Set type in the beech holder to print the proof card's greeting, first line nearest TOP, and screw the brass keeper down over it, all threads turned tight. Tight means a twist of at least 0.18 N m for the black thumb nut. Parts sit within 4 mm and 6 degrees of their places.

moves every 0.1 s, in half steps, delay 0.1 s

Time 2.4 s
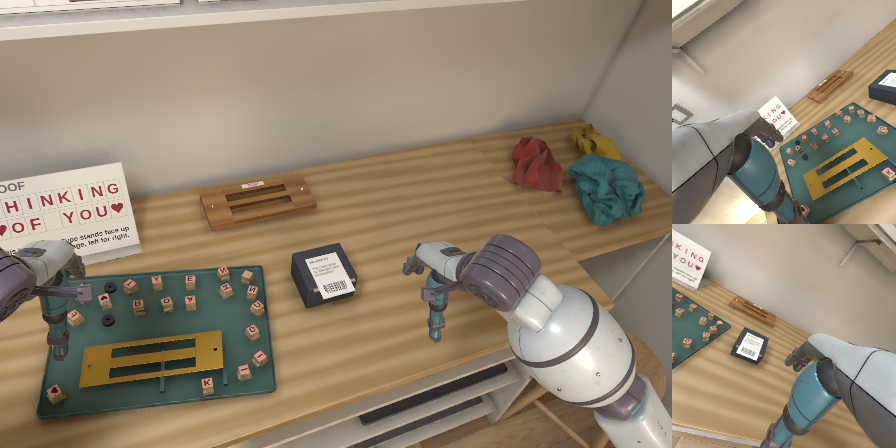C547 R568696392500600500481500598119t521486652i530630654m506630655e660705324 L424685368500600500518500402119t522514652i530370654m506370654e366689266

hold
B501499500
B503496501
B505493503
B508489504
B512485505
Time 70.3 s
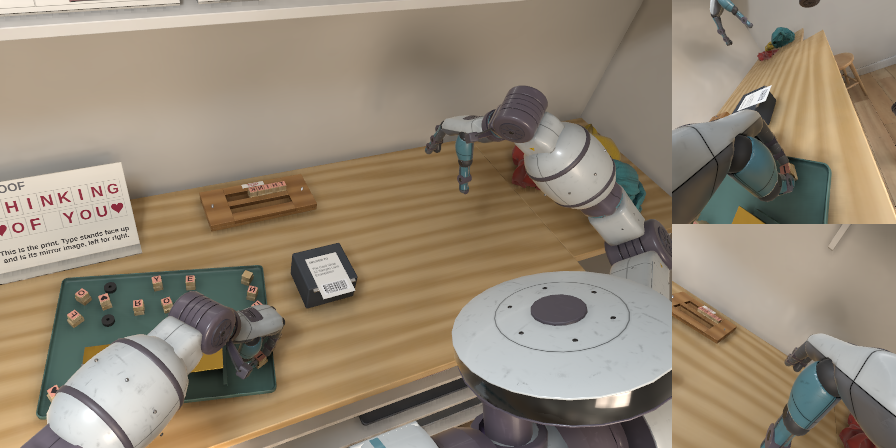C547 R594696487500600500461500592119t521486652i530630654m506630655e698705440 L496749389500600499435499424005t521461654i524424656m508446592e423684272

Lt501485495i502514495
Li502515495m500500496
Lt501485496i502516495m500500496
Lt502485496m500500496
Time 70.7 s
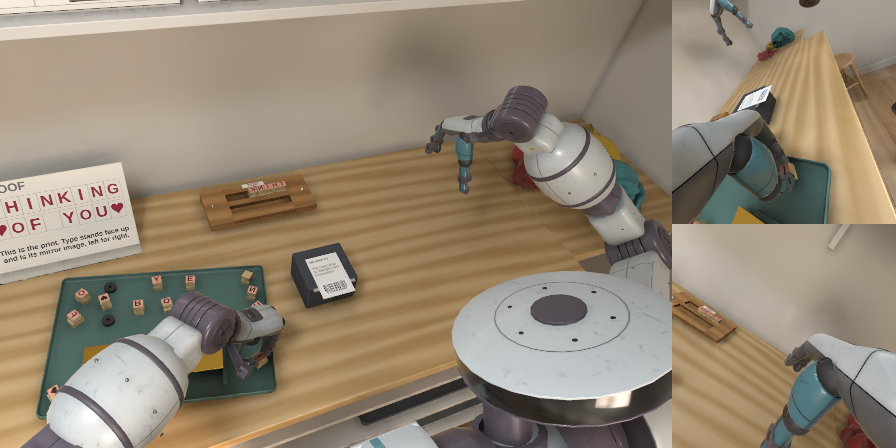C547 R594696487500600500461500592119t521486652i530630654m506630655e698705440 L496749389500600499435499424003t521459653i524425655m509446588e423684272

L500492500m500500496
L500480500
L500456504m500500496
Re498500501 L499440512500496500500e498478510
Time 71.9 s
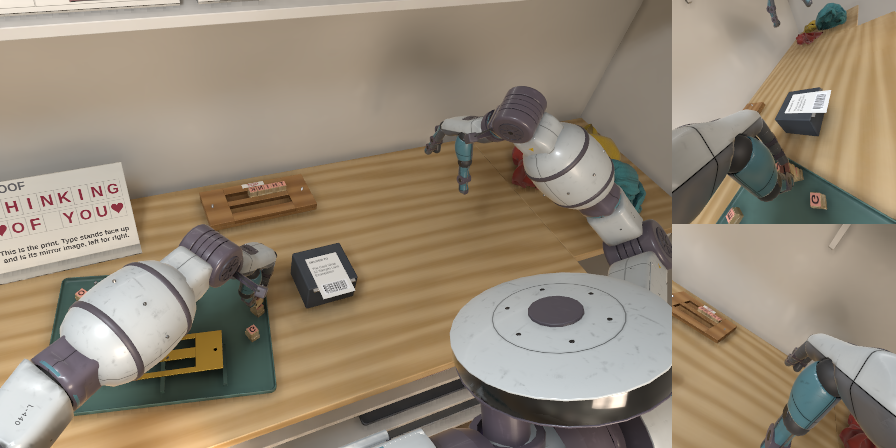C547 R594696487500600500461500592119t521486652i530630654m506630655e698706440 L491735419501600496461497408004t521459653i524425655m509445578e422672299

L478504631501462502500e521474615
L476502632501460502500e526476612
L476500632499460503500e534472613
L478502631499462503500e539480615
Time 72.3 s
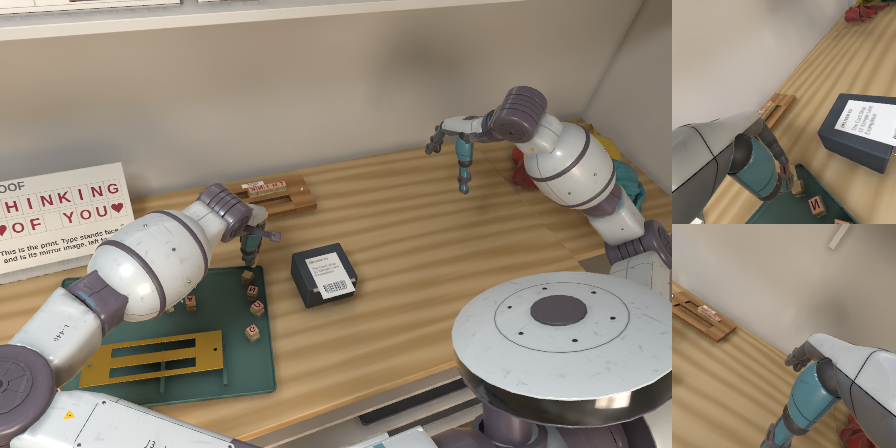C547 R594696487500600500461500592119t521486652i530630654m506630655e698705440 L486735447502600494487495401004t521459653i524425655m509445578e425666323

L478502631500462504500e545486614
L476500632500462504500e552488615
L476504632500462504500t503484495e559488611
L476500632500462504500e568492614
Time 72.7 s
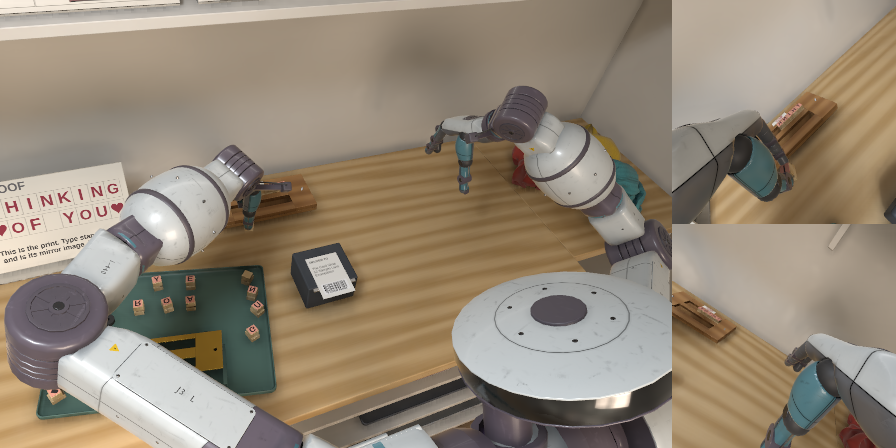C547 R594696487500600500461500592119t521486652i530630654m506630655e698705440 L482735473503600492514492401004t521459653i524425655m509445578e435662348

L478502622500464504500e569498604
L482498612500468504500
L485510583500474504500
L488514557502482504500
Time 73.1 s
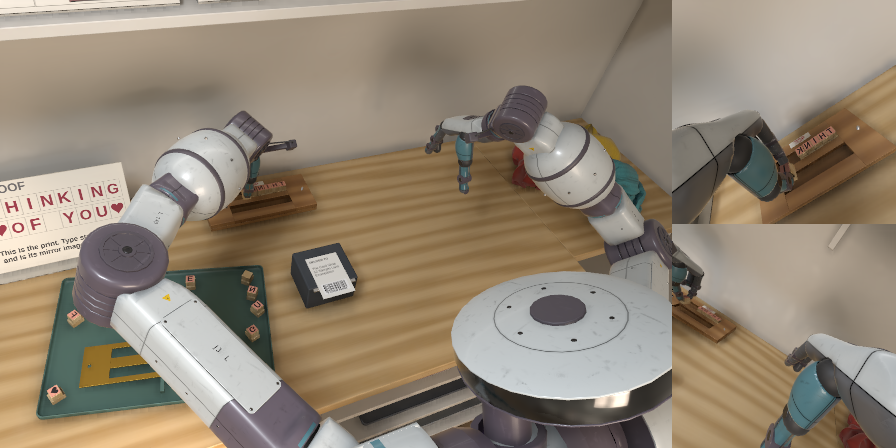C547 R594696487500600500461500592119t521486652i530630654m506630655e698705440 L477735499504600491538490408003t521459653i524425655m509445578e449662370

L490518529
L495520512502496504500
L496514502
hold
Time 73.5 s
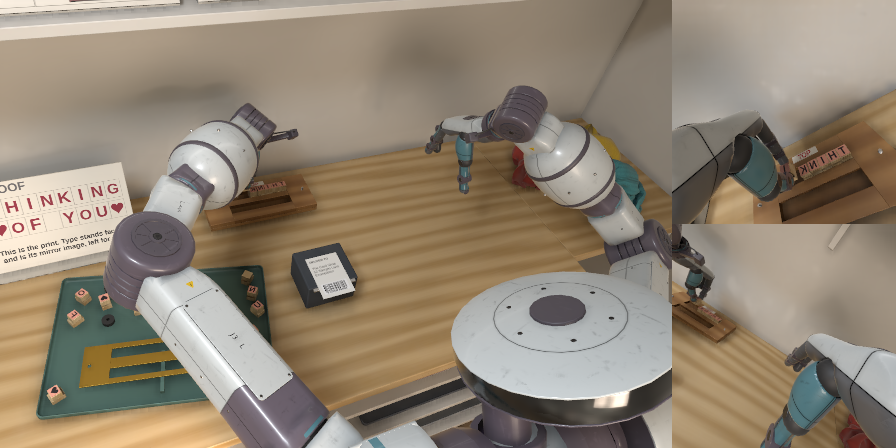C547 R594696487500600500461500592119t521486652i530630654m506630655e698705440 L476739507503600491546491412003t521459653i524425655m509445578e454665377

hold
hold
L500500500
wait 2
L500508500502500499500
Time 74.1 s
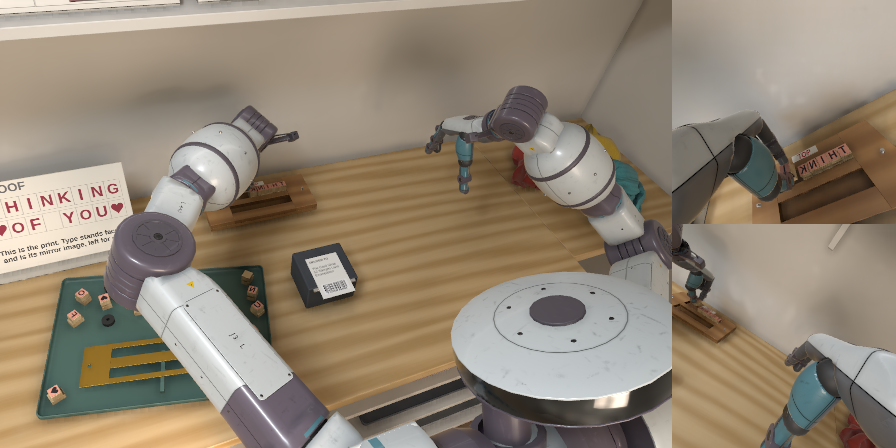C547 R594696487500600500461500592119t521486652i530630654m506630655e698705440 L476739507503600492546491412003t521459653i524425655m509445578e454665377

L500516500e498500496
L500520500
L501518502
L502522499
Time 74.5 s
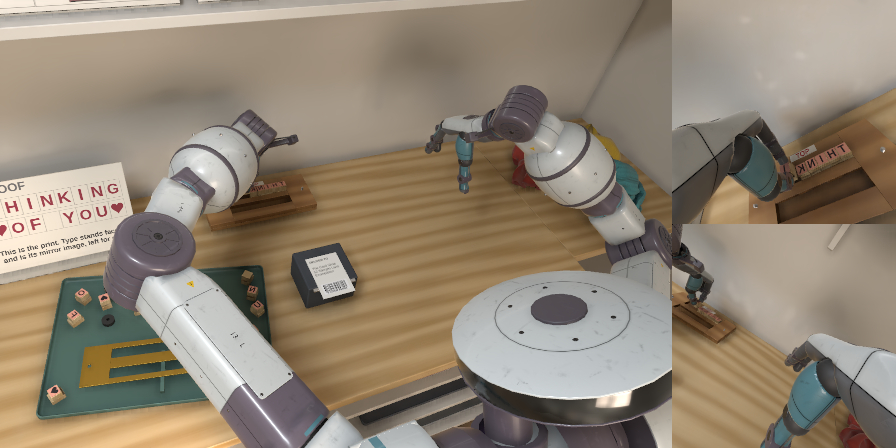C547 R594696487500600500461500592119t521486652i530630654m506630655e698705440 L476742507503600493546492412003t521459653i524425655m509445578e454665377

L500516500
L498508501
L497502504
L498500505
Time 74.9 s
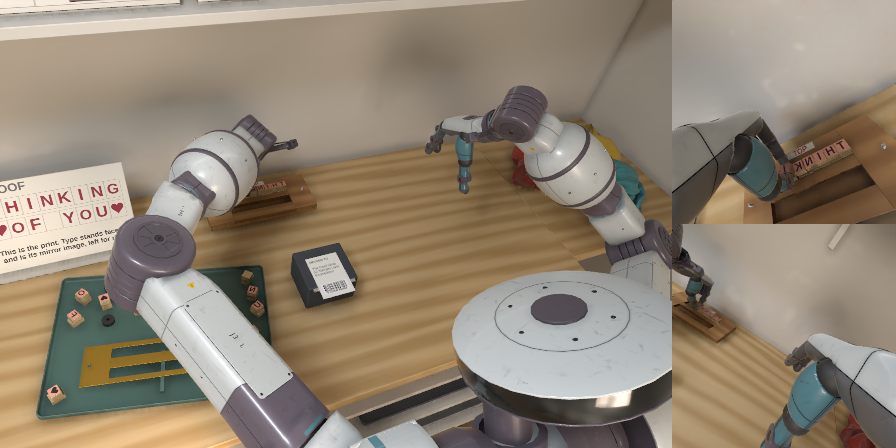C547 R594696487500600500461500592119t521486652i530630654m506630655e698705440 L476745507503600492546492412003t521459653i524425655m509445578e454667378

hold
L499504503
L500508500503502501500
L503510496509502505500
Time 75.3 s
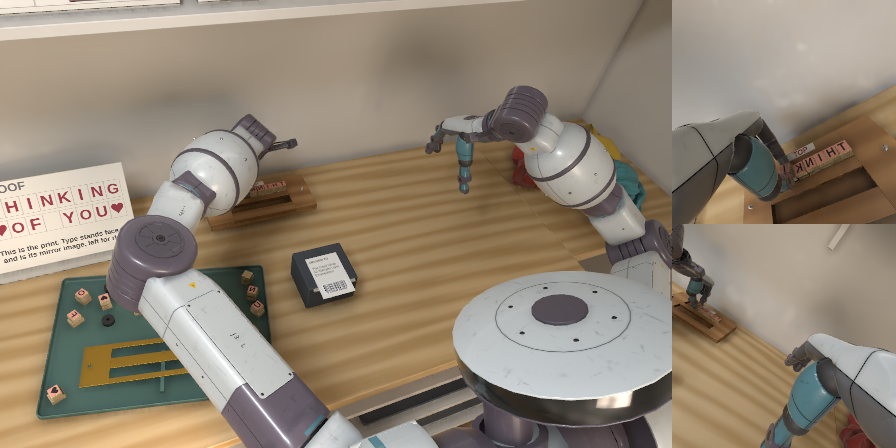C547 R594696487500600500461500592119t521486652i530630654m506630655e698705440 L475745508503600492546492412004t521459653i524426655m509445578e455667378

L505510493517500507500
L505506493517500507500
L507504496512500505500
L506502499505500502500
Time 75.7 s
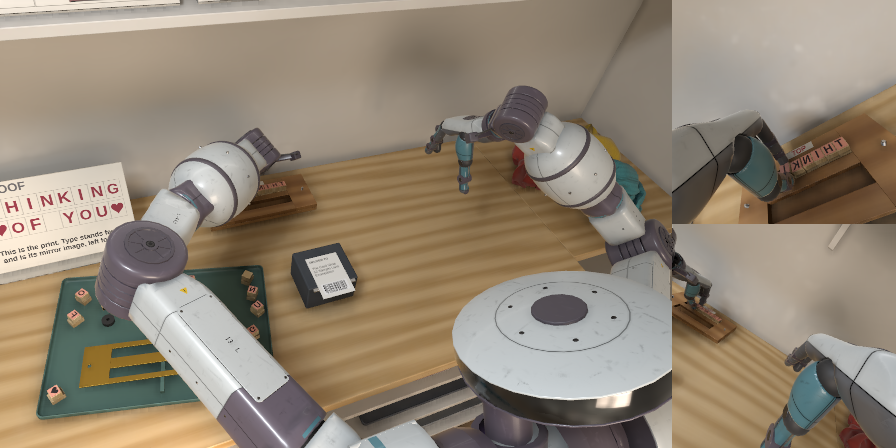C547 R594696487500600500461500592119t521486652i530630654m506630655e698705440 L476747507498600502546503411004t521459653i524425655m509445578e452667375

hold
hold
hold
hold
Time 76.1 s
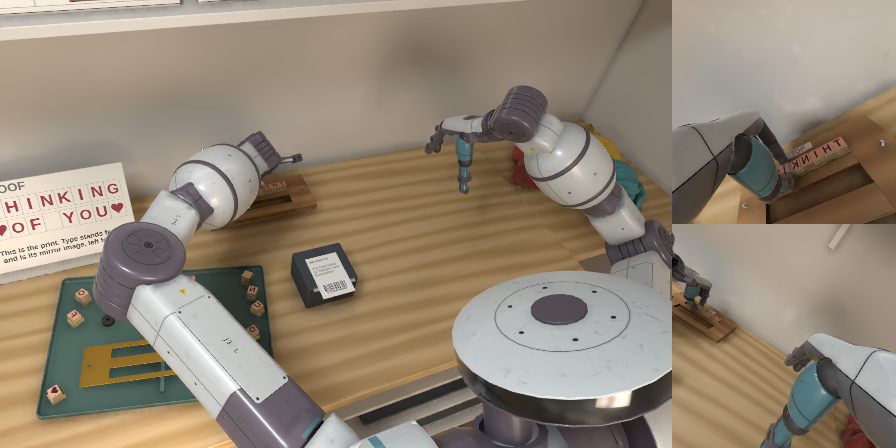C547 R594696487500600500461500592119t521486652i530630654m506630655e698705440 L477747507498600504546504411003t521459653i524425655m509445578e451667374

hold
hold
L501500502t502492498i502509497
L499500503t500499500i500501500
Lt500501500i500499500
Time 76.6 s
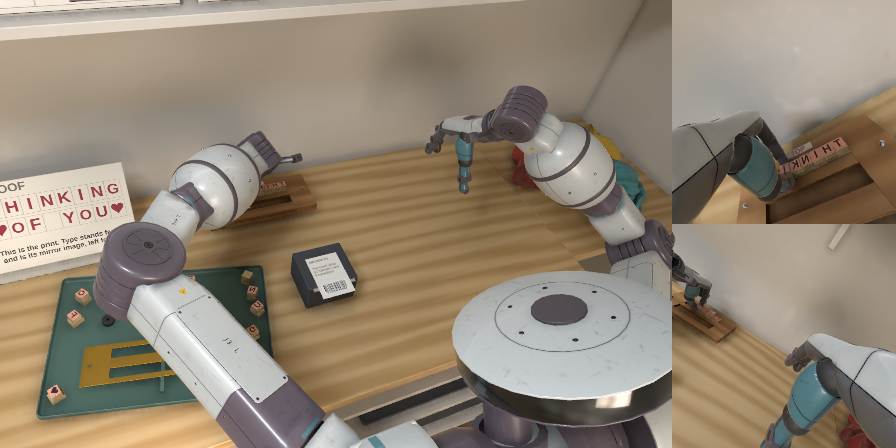C547 R594696487500600500461500592119t521486652i530630654m506630655e698705440 L477747507498600504546504411004t521459653i524425655m509445578e451667375

hold
Lt500501500i500499500
L500496500
L500490500t500504500i499496500e502488499
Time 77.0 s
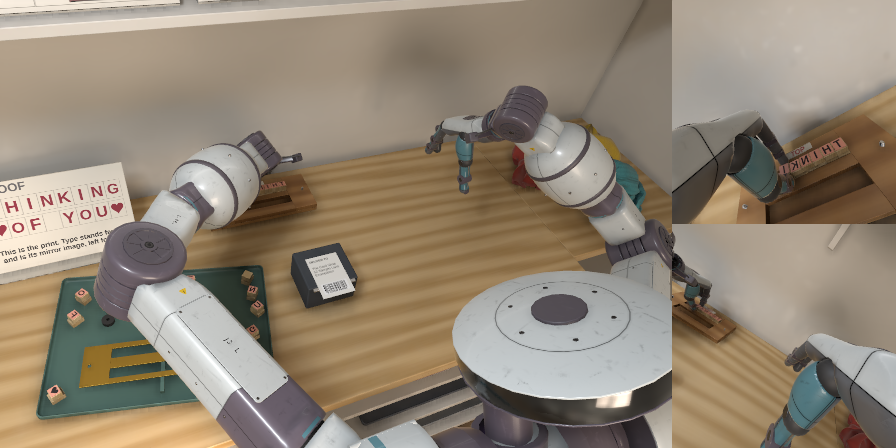C547 R594696487500600500461500592119t521486652i530630654m506630655e698705440 L477747507498600504546504411007t521461653i524423655m509445578e451667375

L500478500
L503458492500502500500m500500502
L504442480500504500500t501500500
L506448453500510500500t501500500m500501509e472470458
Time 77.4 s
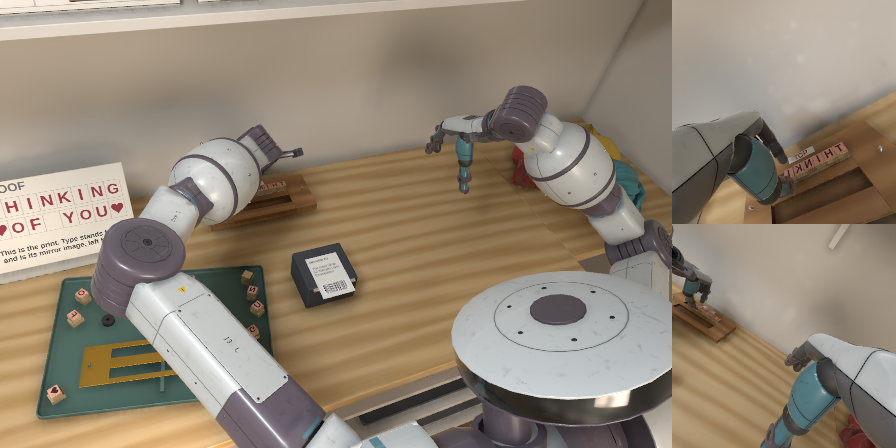C547 R594696487500600500461500592119t521486652i530630654m506630655e698705440 L477741507498600504545504411012t521465653i523419655m509445579e451665374

L508468427497516499500m500501506e460470437
L510486399497522499500t500502500i500499499m500501509e445480416
L515498381497526499500m500500507e437492400
L516502369496528500500e438498392
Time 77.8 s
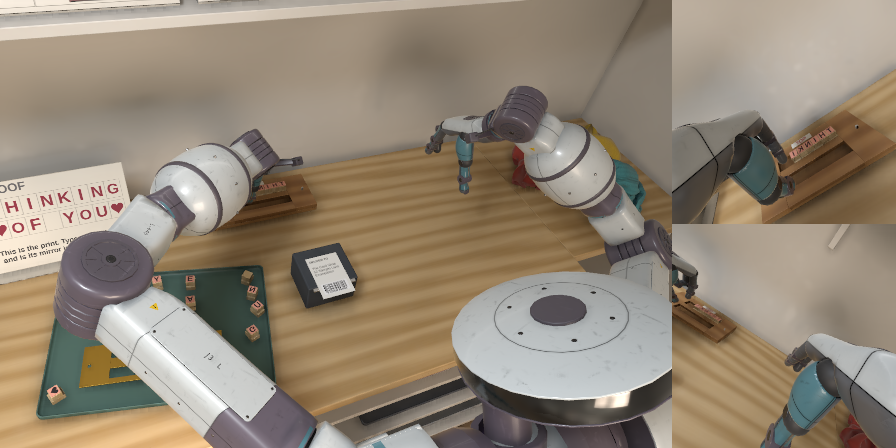C547 R594696487499600500461500592119t521486652i530630654m506630655e698705440 L479735490498600504534504406012t521465653i523419655m509446589e443659361

L517504367495530498500i500499500e444504392
L517502367495530498500e449506389
L517502367495530498500e453514387
L517500367495530498500e459518386
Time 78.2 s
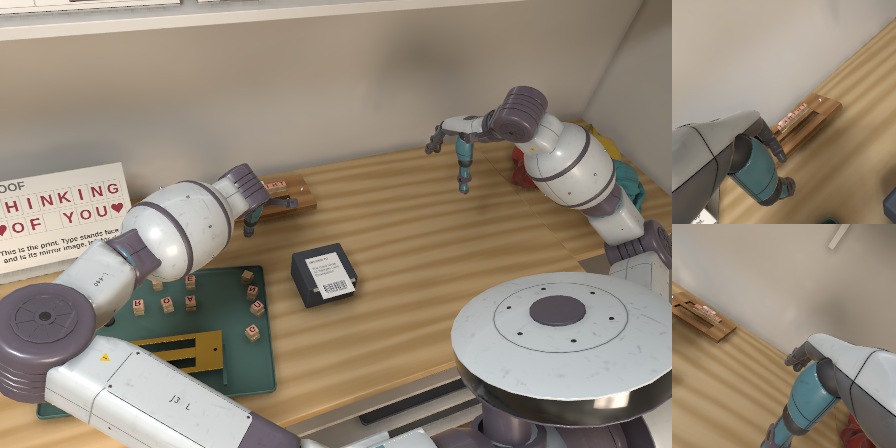C547 R594696487499600500461500592119t521486652i530630654m506630655e698705440 L483735463498600503513503401014t521466653i523418655m509446592e431659339

L518502369496528496500e466520385
L516506378496526496500
L514508397495522498500e477540409
L510524426495516498500e484544436
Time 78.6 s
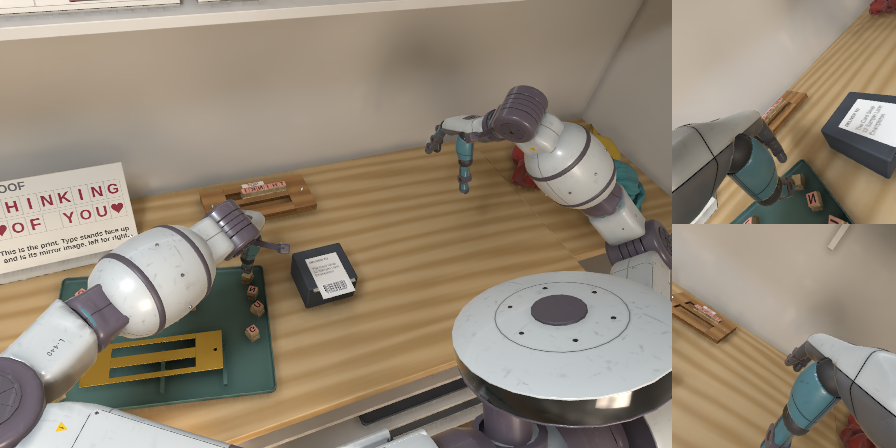C547 R594696487499600500461500592119t521486652i530630654m506630655e698705440 L486735437499600502494502400014t521466653i523418655m509446592e424664315

Re500498500 L506538453495512498500
L501536479497506499500
L501526493
hold
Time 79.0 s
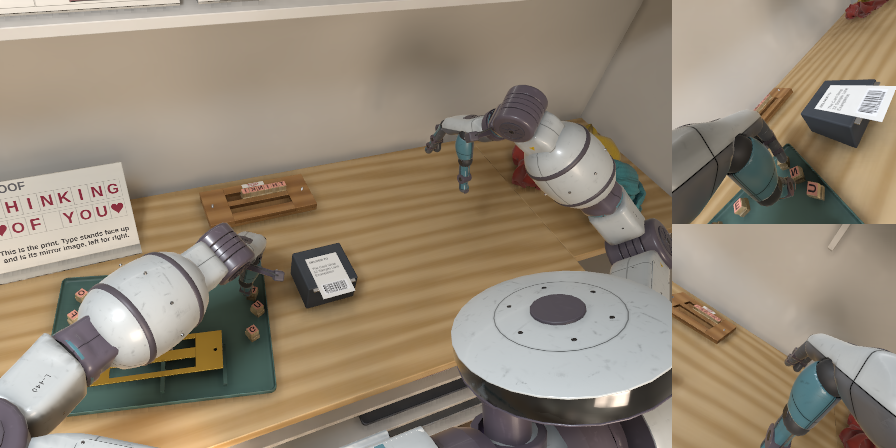C547 R594696487500600500461500592119t521486652i530630654m506630655e698705440 L487741428499600500487500401014t521466653i523418655m509446592e422670306

L500504500
hold
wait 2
L503506505t500501500i499499500
L504514512
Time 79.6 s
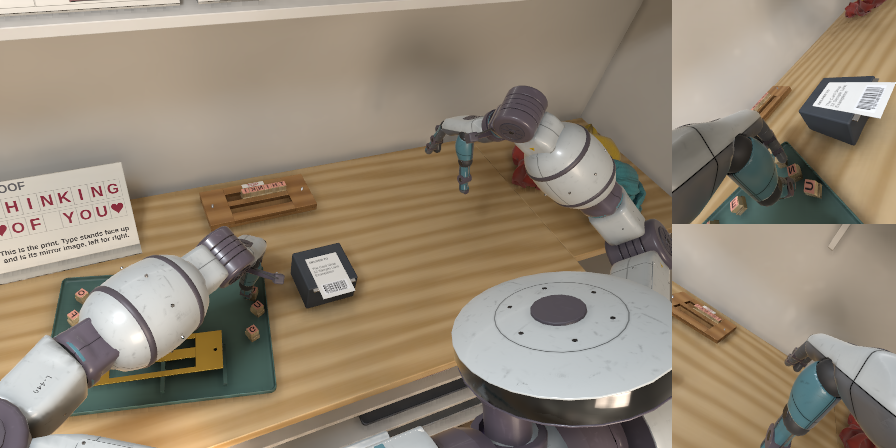C547 R594696487500600500461500592119t521486652i530630654m506630655e698705440 L487742428500600500487500401014t521466653i523418655m509446592e422671306

L504518512i500499500
L504518507
L502518504
L500516500
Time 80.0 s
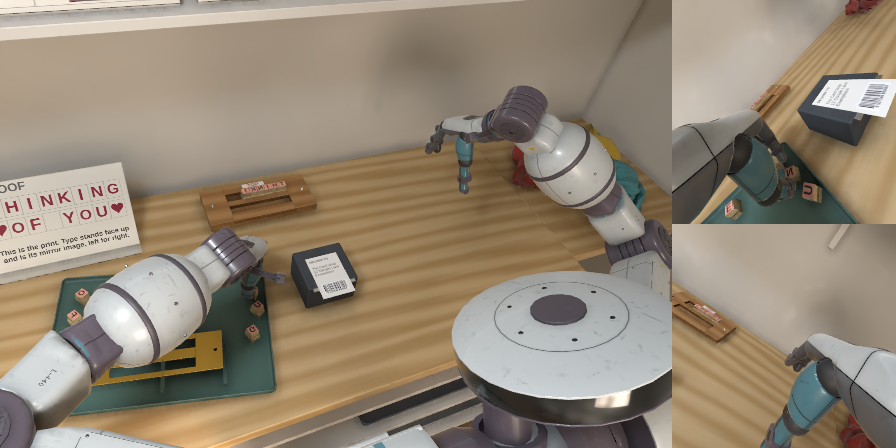C547 R594696487500600500461500592119t521486652i530630654m506630655e698705440 L488745430500600500487500401015t521467653i523417655m509446592e422671309

L500514500
L500512500t500499500i500501500
L500508500t500495500i500504500
L500506500t500492500i500507500
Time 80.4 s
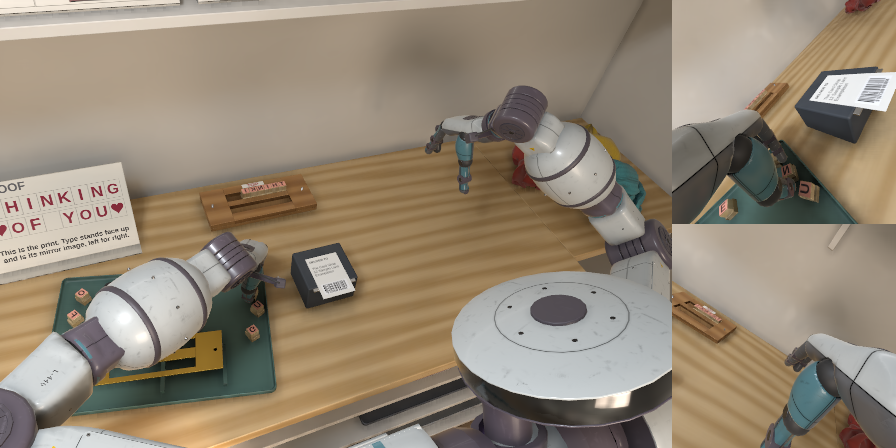C547 R594696487500600500461500592119t521486652i530630654m506630655e698705440 L488748430500600500487500401015t521467653i523417655m509446592e422673309

Lt500496500i501509500
Lt500496500i500504500
Lt500499500
Lt501494499i501504499m500500499
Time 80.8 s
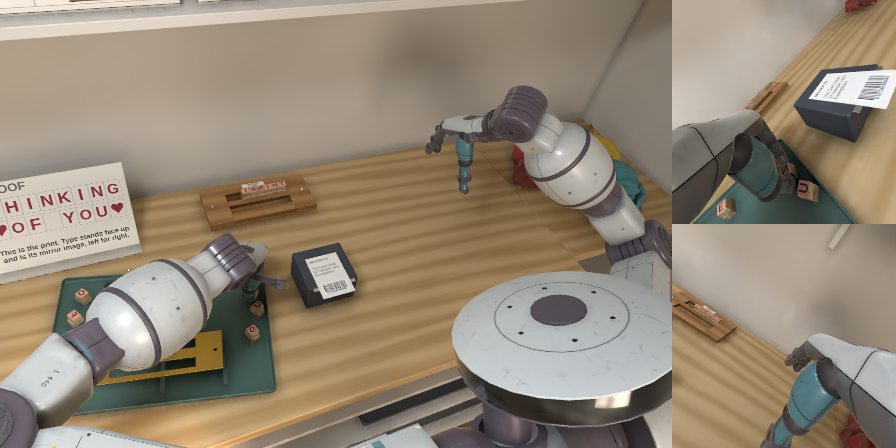C547 R594696487500600500461500592119t521486652i530630654m506630655e698705440 L488749430500600500487500401006t521461653i524424655m509446592e422673309

Lt502489497i502511497m500500496
Lt502484495i503515495
Lm500500496
Lt501485496i502516495m500500496
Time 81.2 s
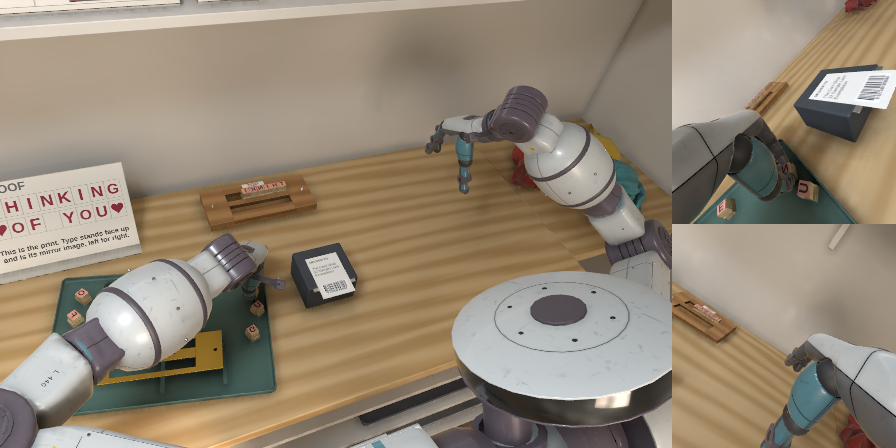C547 R594696487500600500461500592119t521486652i530630654m506630655e698705440 L488749430500600500487500401003t522459653i524425655m509446589e422673309

L500498500m500500496
L502492499m500500496
L502480499t502485495m500500496
L502458504
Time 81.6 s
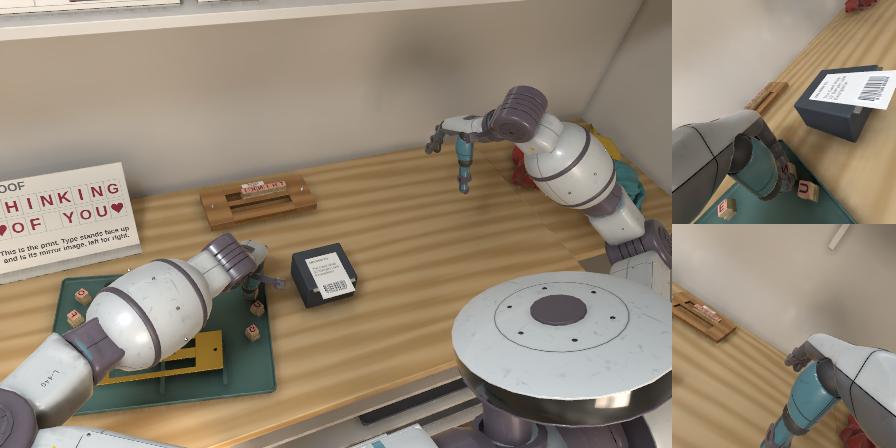C547 R594696487500600500461500592119t521486652i530630654m506630655e698705440 L488749430500600500488500401003t521459653i524425655m509445585e422673309

L499440512m500500496
L494440532497494499500
L489454555497488499500e512466547
L481476583497480499500m500499499
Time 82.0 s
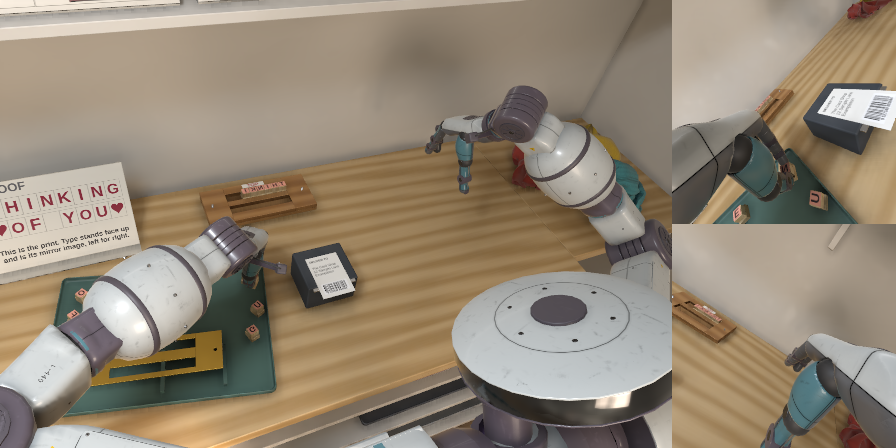C547 R594696487500600500461500592119t521486652i530630654m506630655e698705440 L488738433500600500489500401003t521459653i524425655m509445580e423669310

L477490607497474499500
L473500621496472500500e529484608
L470502629496470502500e537478611
L470502629498470501500e544480612
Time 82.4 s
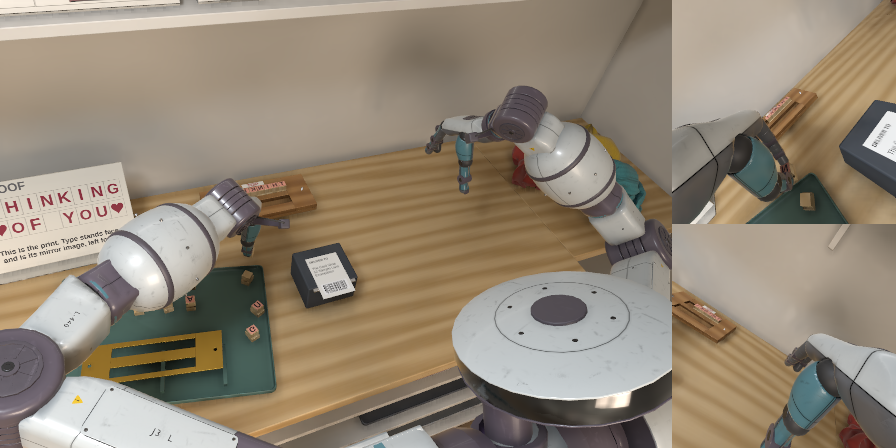C547 R594696487500600500461500592119t521486652i530630654m506630655e698705440 L483735453502600496505496400004t521459653i524425655m509445579e427665328

L470502629498470501500e549492612
L471496630499470503500e554494609
L471502626499470503500e560498608
L472504619499472503500e562506603
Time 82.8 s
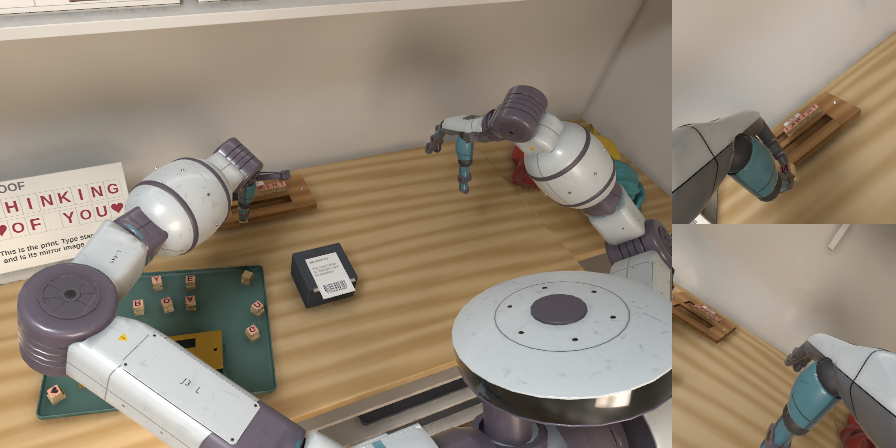C547 R594696487500600500461500592119t521486652i530630654m506630655e698705440 L477735480503600494526493404004t521459653i524425655m509444579e437662352

L475500608499474503500e563504591
L481506583500480504500
L487514555500486504500
L490516529
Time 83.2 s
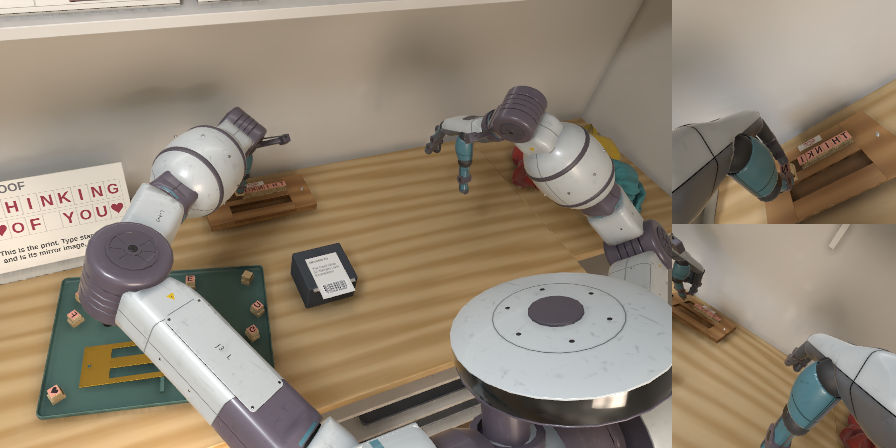C547 R594696487500600500461500592119t521486652i530630654m506630655e698706441 L472736501504600491543491410004t521459653i524425655m509444579e449663371

L494518510
L496514500
hold
hold
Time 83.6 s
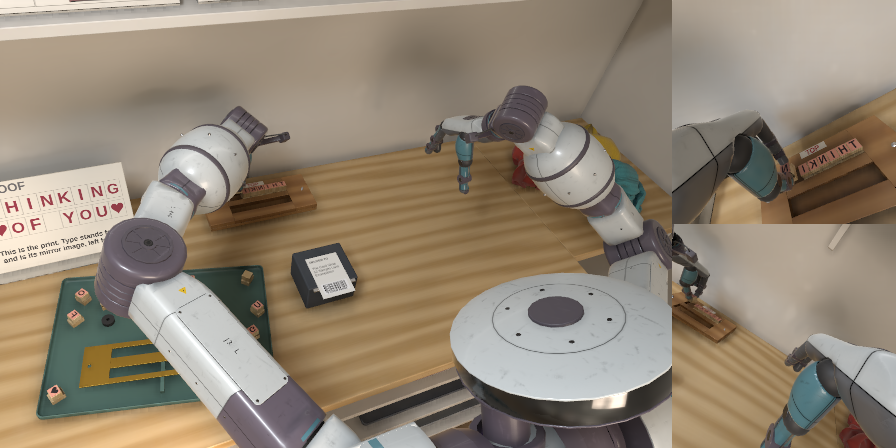C547 R594696487500600500461500592119t521486652i530630654m506630655e698706441 L471739505503600492546491411004t521459653i524425655m509444579e452665375

hold
hold
hold
L501510502500498500500
L501518502
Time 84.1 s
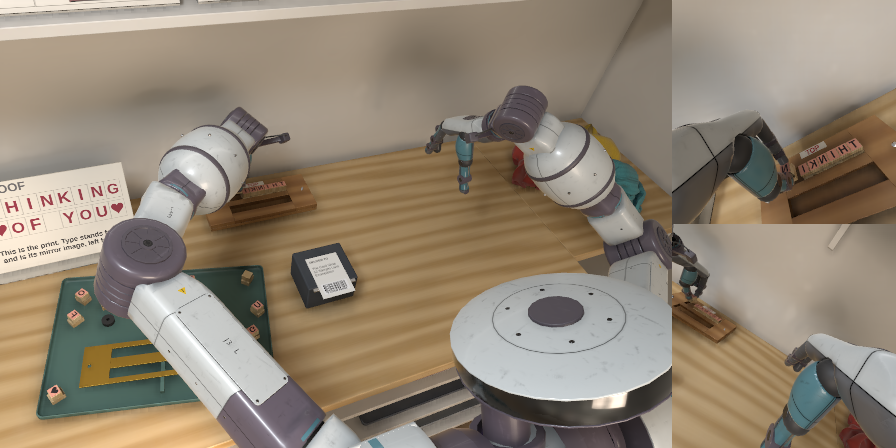C547 R594696487500600500461500592119t521486652i530630654m506630655e698706441 L471739505503600492546492411004t521459653i524425655m509444579e452665374

L503524501
L501520502
L502516499
L500512500
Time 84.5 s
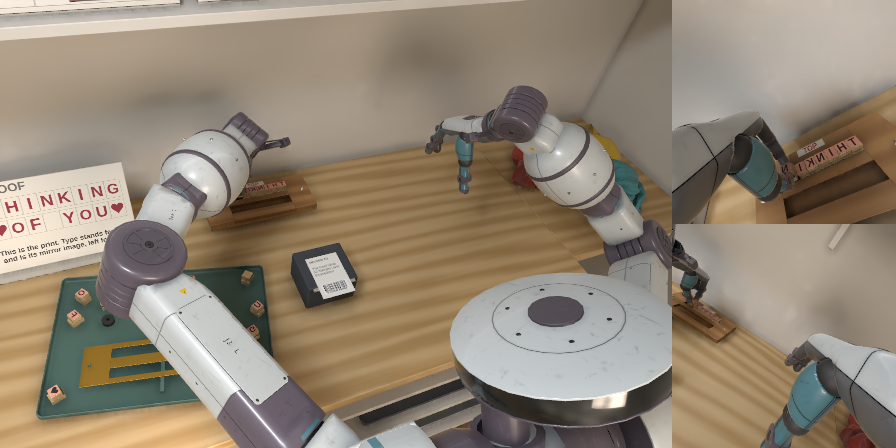C547 R594696487500600500461500592119t521486652i530630654m506630655e698706441 L471743505503600492546492412004t521459653i524425655m509444579e452667375

L499508503
hold
L498502505
L498502505
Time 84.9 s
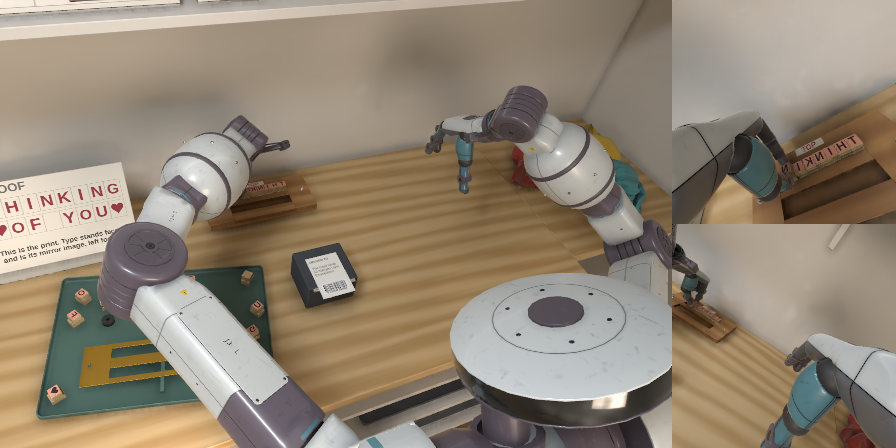C547 R594696487500600500461500592119t521486652i530630654m506630655e698706441 L471745506503600492546492412004t521459653i524425655m509444579e452668376

L499504503
L500508500503500501500
L502510495511500504500
L505510491517500507500e482490478
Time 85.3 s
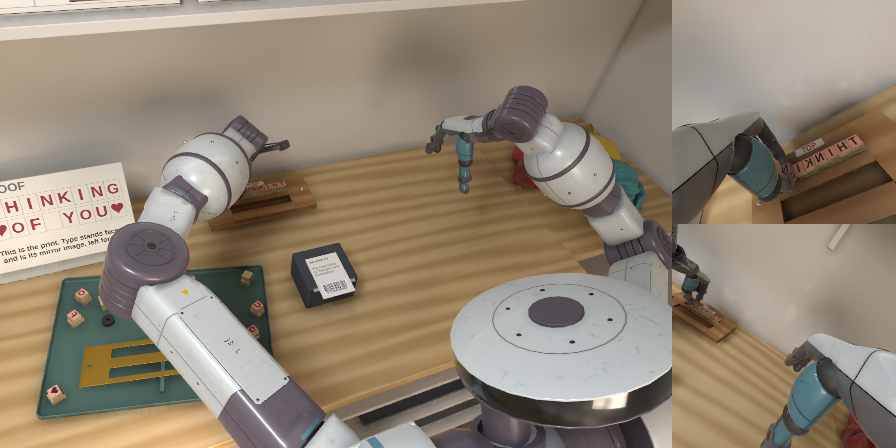C547 R594696487500600500461500592119t521486652i530630654m506630655e698706441 L471746506503600493546492412004t521459653i524426655m509444579e452669376

L505506493517500507500
L509504496512500505500
L506502499505500502500
hold
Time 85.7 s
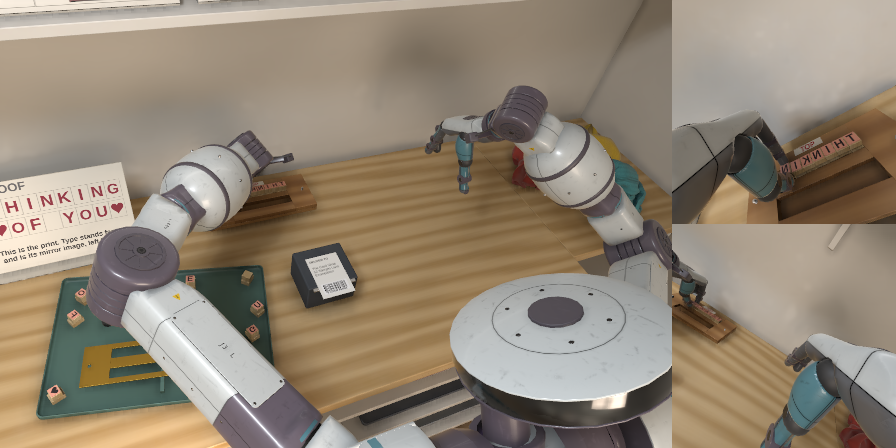C547 R594696487500600500461500592119t521486652i530630654m506630655e698706441 L472747505498600503547504412004t521459653i524426655m509444579e449668372

hold
hold
hold
Lt501492498i501508498
L501502502t500501500i500501500
